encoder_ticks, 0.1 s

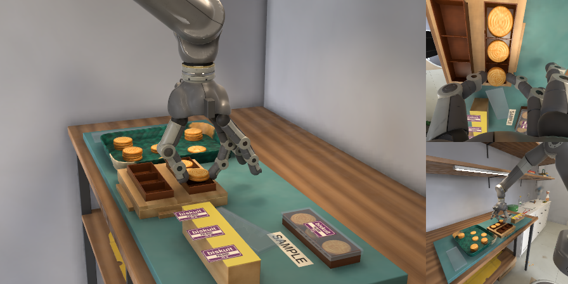R joints 0 24 -1 103 -16 63 -16, 591 -5 79, 0 0 -100, 100 -4 0, 38, tips 0 -33 176, 30 106 171, 0 29 178, -30 105 171. Torso joints 682. Base. Camera 225 -897 467, 38 86 -33, 91 -40 0
2044,2321,2036,3217,1862,2762,1870,38,0,-33,176,30,106,171,0,29,178,-30,105,171,682,0,0,2048

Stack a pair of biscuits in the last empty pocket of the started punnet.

2044,2321,2036,3217,1862,2762,1870,42,0,-36,176,30,106,171,0,31,178,-30,105,171,682,0,0,2048
